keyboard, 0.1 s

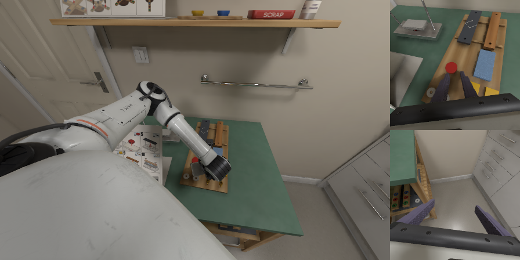R 483 588 -81, 38 71 60, 85 0 -53, 128. L 27 555 364, -16 80 58, 96 0 28, 34. Base. Head 42 42. Camera 1378, 0 67 74, 100 0 0

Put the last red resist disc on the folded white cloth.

L> a5 r8 w10 z28
